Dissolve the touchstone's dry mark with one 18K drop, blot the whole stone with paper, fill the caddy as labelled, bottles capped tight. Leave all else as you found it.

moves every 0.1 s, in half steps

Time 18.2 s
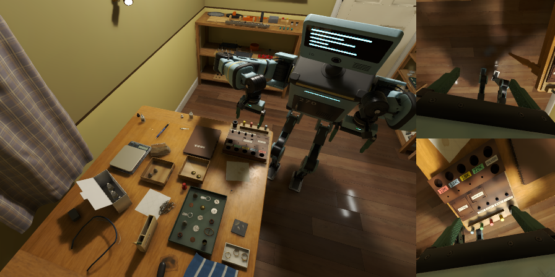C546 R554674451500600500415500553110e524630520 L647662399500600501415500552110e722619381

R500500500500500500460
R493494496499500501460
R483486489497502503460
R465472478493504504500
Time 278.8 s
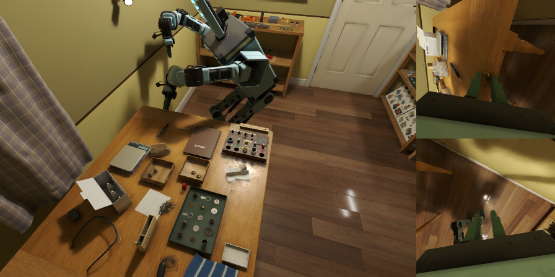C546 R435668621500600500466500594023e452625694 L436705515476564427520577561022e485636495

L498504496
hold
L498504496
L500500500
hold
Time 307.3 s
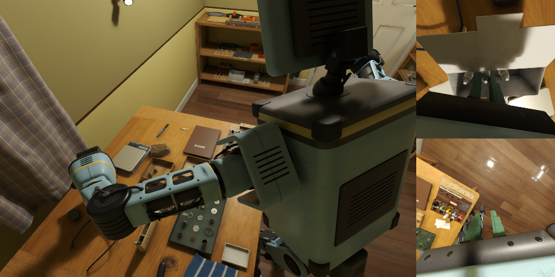C546 R604624472500600500590500544023e672603463 L405690362500600500453500588016e450610303

L500442500
L500438500
L501438501
L506436503500504500500
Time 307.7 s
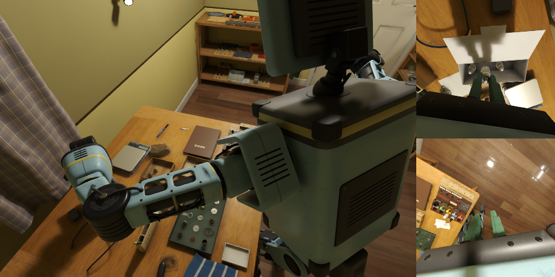C546 R604624472500600500590500544023e672603463 L405676362500600500453500588016e451606301

L513432507500508500500
L523430511500514500500
L537434519500520500500
L557452530499528499500
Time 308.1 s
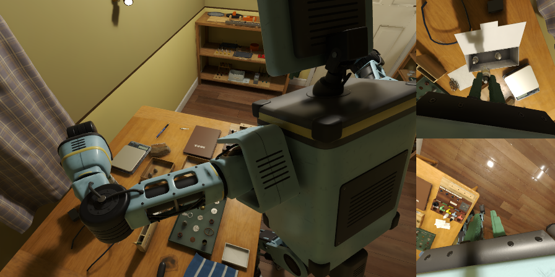C546 R604624472500600500590500544023e672603463 L410662364500600500462500592016e451602298

L576470542499534499500
L592488551500538500500
L602498555500540500500
L608500558500540497500
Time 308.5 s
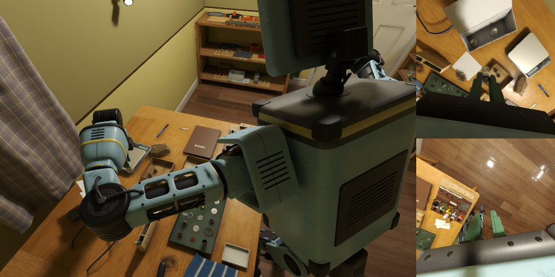C546 R604624472500600500590500544023e672603463 L429658375499600500489500599016e451603300

L608500558500540497500
L609502559500540497500e486532547
L608502558500540500500
L605500558500540500500
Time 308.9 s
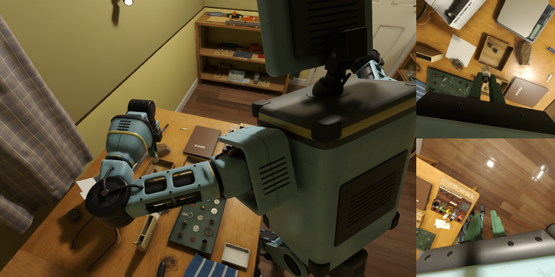C546 R604624472500600500590500544023e672603463 L453658387500600500519500598016e448610310

L606502557499540499500
L608502558499540499500
L608502558500542500500
L608502558501542499500e507524603
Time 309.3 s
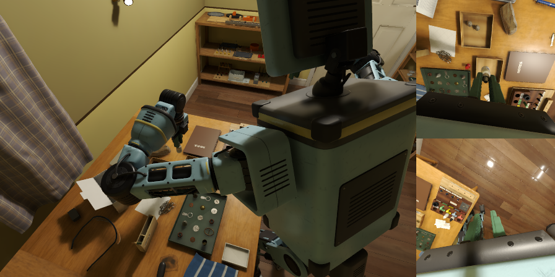C546 R604624472500600500590500544023e672603463 L476658399500600500548501588016e447621329

L608500558500540497500e508498604
L608500558500540497500e514482610
L605502558501540499500e521478608
L602502555500538500500e530480608
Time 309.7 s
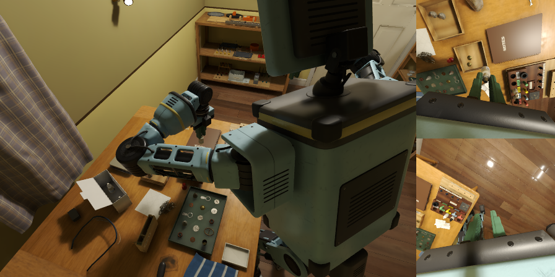C546 R604624472500600500590500544023e672603463 L499658411500600500572500569016e450618353

L595506551500534500500e538494599
L573518539501526499500e536510573
L552530527501516499500
L536540517500510500500
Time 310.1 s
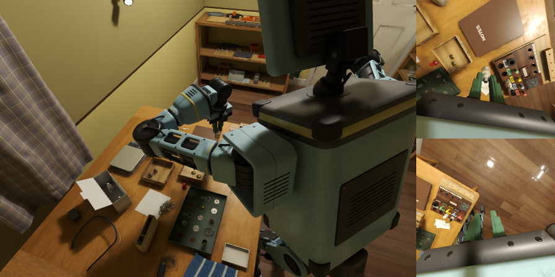C546 R604624472500600500590500544023e672603463 L515660419500600500584500554016e458619370

L527542515500506500500
L523546514
L522546512501502499500
L524546512501504499500
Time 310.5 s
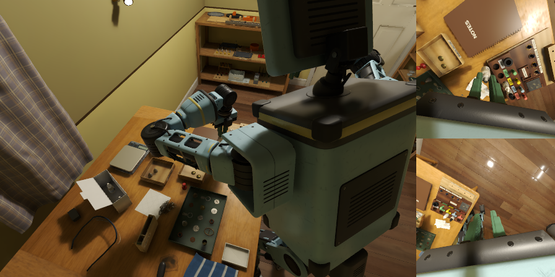C546 R604624472500600500590500544023e672603463 L522671423500600499586500551016e462625374

L523544514500504500500
L522542512500504500500
L520538511500504500500
L514530508
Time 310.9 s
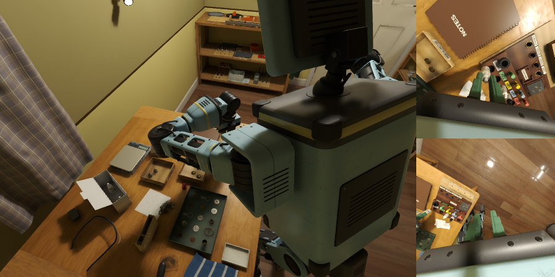C546 R604624472500600500590500544023e672603463 L526680425500600499588500548016e466630377

L511520505500502500500
L506508503
hold
hold
hold
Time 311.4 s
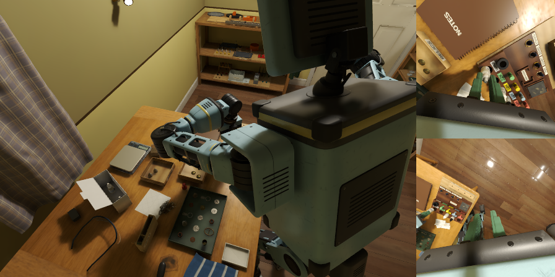C546 R604624472500600500590500544023e672603463 L528683426500600499588500547016e467631378

L500500500
L504504501
L507506501
L507506501
L507504501
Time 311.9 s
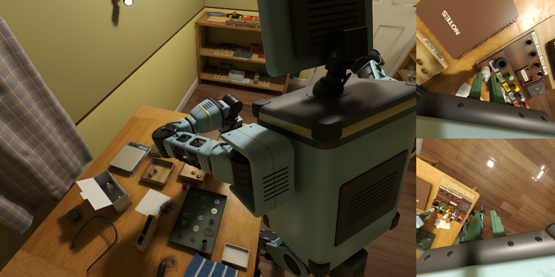C546 R604624472500600500590500544023e672603463 L529684426500600499588500547016e468632378

L510504501
L507506501
L503506500
L499506501
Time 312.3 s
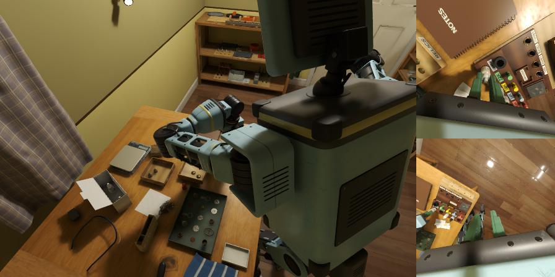C546 R604624472500600500590500544023e672603463 L531685426500600499588500547016e469633379

L499508501
L499510501
L499510501
L499510501
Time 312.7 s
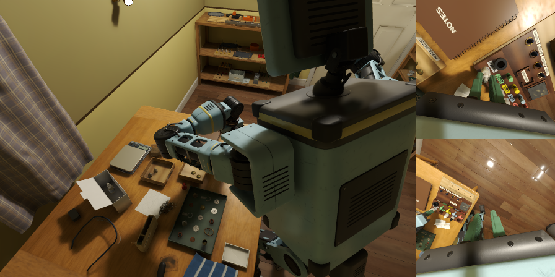C546 R604624472500600500590500544023e672603463 L530687427500600499588500547016e469634379

L500508500e497496500
L500508500
L500508500
L500510500
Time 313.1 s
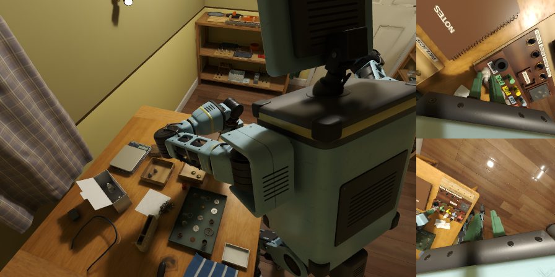C546 R604624472500600500590500544023e672603463 L530689427500600499588500547016e469634379

L500510500
L500508500
hold
hold
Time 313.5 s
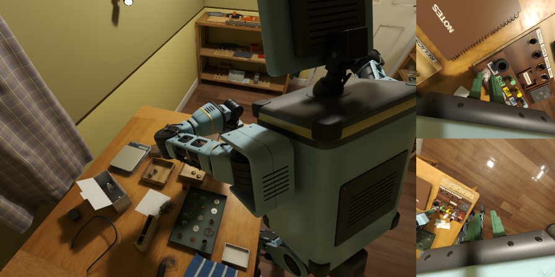C546 R604624472500600501590500544023e672603463 L530690426500600499588500547016e469634379

L500500500
hold
hold
hold
L500500500500500500510
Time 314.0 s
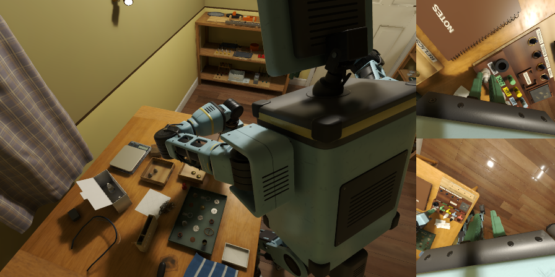C546 R604624472500600500590500544023e672603463 L530690426500600499588500547016e469634379

L500500500500500500507
hold
hold
L500502500
hold
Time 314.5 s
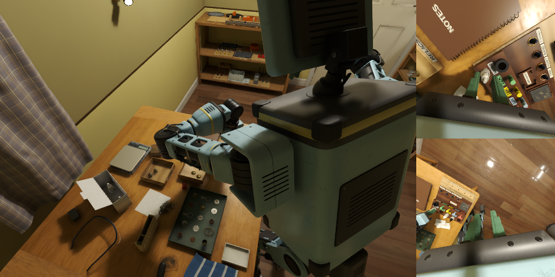C546 R604624472500600500590500544023e672603463 L530690426500600499588500547026e469634379

hold
L500490500
L500478500
L497462500500498500500
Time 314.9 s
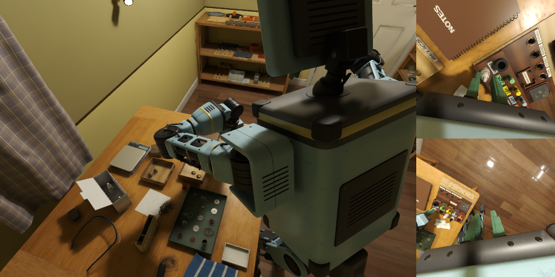C546 R604624472500600500590500544023e672603463 L530688426500600500588500547023e469633379

L493448496500496500500
L486436495500492500500
L476432488500486500500
L460438481500480500500
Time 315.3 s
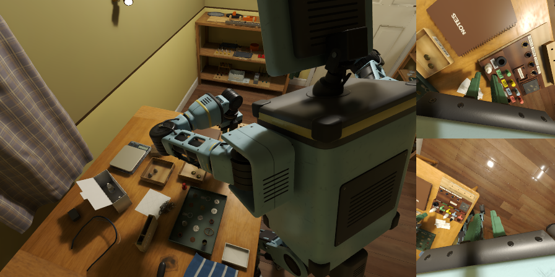C546 R604624472500600500590500544023e672603463 L528677426500600500586500551023e466628378

L440450473500474500500
L417470463500470500500e449474429
L398486456500466500500e444476408
L388496452500464500500e448480395
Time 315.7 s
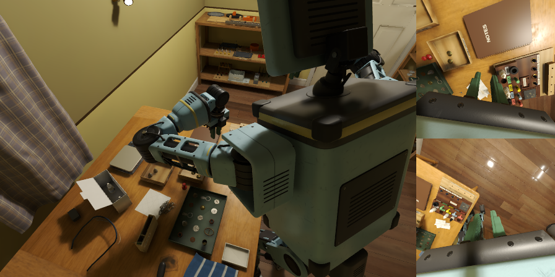C546 R604624472500600500590500544023e672603463 L510667418500600500571500570023e455622363

L385500449500464500500e456482387
L385500449500462500500e466478388
L385500449500462500500
L387500448499464501500
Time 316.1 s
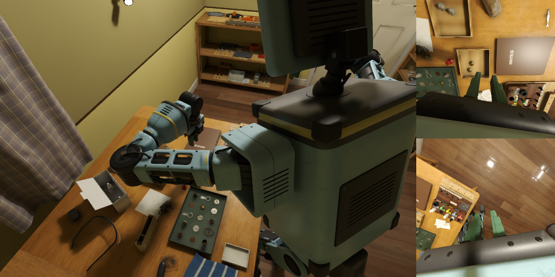C546 R604624472500600500590500544023e672603463 L488668409501600500552499585023e447618339

L384500448499464501500
L385500449500464500500
L387500451500464500500
L387498451500464500500
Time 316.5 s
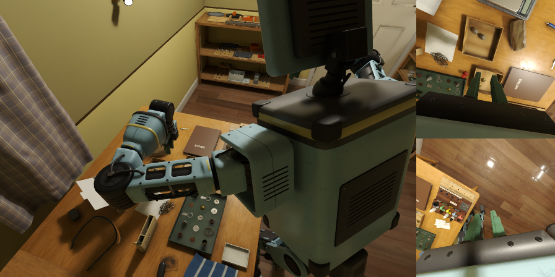C546 R604624472500600500590500544023e672603463 L463668398501600500527500596023e446613320

L385498449500464500500
L385500449499464501500
L387500451499464501500
L387500451501462501500
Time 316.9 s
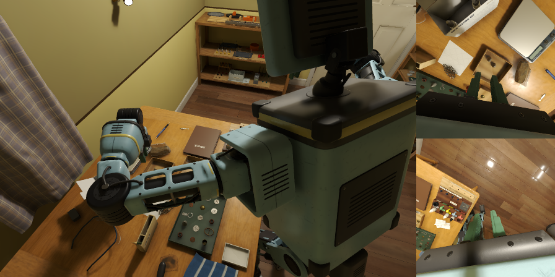C546 R604624472500600500590500544023e672603463 L435668386501600500496500600023e448609309

L387500451501464501500
L385500449499464501500
L394502452499466501500
L407508459500470500500
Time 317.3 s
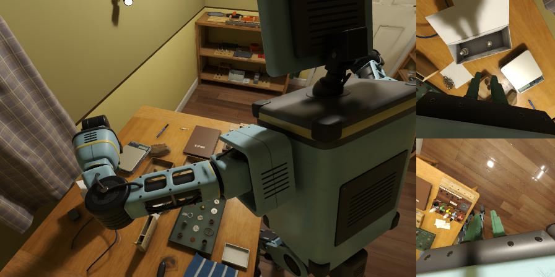C546 R604624472500600501590500544023e672603463 L413668377501600500472500596023e448608307

L424518467500476500500e496502516
L448532479500482503500
L464538488500488503500
L474542489499492501500
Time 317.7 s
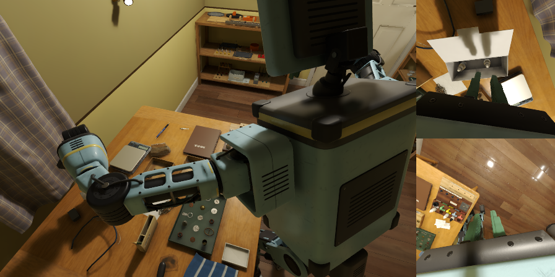C546 R604624472500600500590500544023e672603463 L398674370500600500456500590023e448609311

L480538492499494501500
L486528495500496500500
L491518495500498500500
L496508499
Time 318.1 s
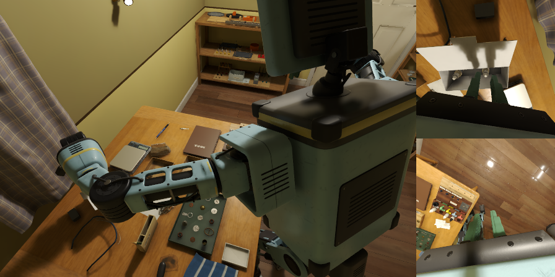C546 R604624472500600500590500544023e672603463 L394680368500600500453500588023e447612313

hold
hold
L506502506
L512508508
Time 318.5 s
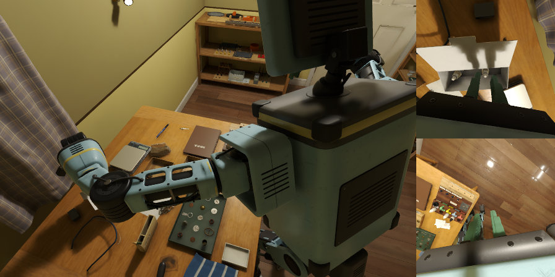C546 R604624472500600500590500544023e672603463 L395680369500600500453500588023e447612313

L516514512
L516518512
L512524508
L506526503
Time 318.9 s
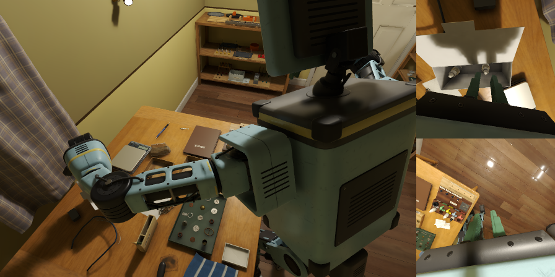C546 R604624472500600500590500544023e672603463 L398684371500600500453500588023e447613314

L500526500
L500528500
L500528500
L500526500
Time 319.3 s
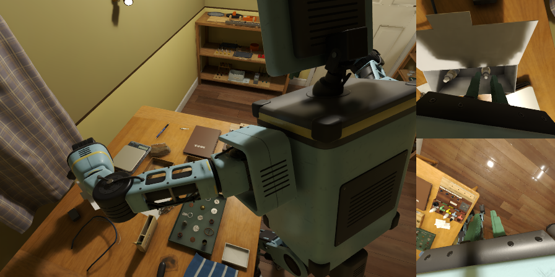C546 R604624472500600500590500544023e672603463 L398690371500600500453500588023e447615315

L500522500
L500514500
L499506501
L500502500
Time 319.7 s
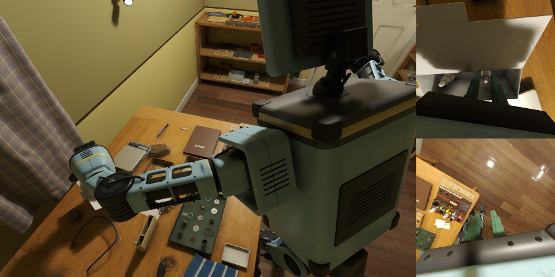C546 R604624472500600500590500544023e672603463 L398694371500600500453500588023e447616316

hold
L500500500
L500500500500500500488
L499500501
hold
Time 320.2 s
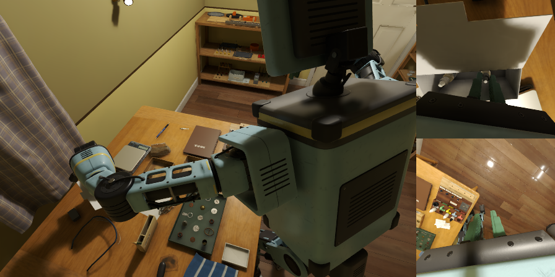C546 R604624472500600500590500544023e672603463 L398694371500600500453500588016e447616316

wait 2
L500500500500500500494
hold
L500498500
L500494500
L500480500
L500464500
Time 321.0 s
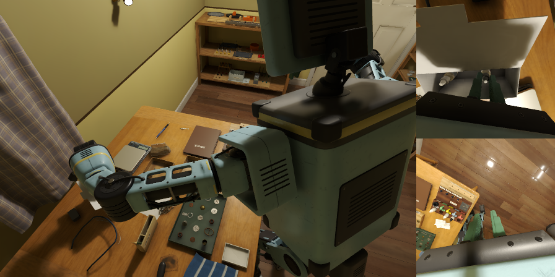C546 R604624472500600500590500544023e672603463 L398692371500600500453500588016e447615315

L500450500
L500442500
L500438500
L501438501
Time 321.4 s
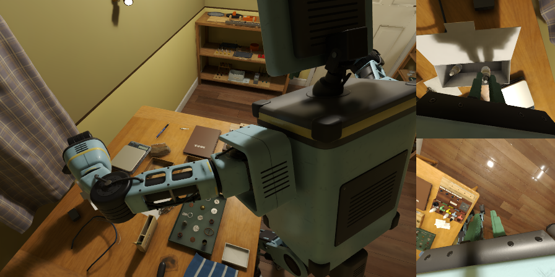C546 R604624472500600500590500544023e672603463 L398680371500600500453500588016e447612313

L507436501500504500500
L513434504500508500500
L523432508500516500500
L536434515500524500500
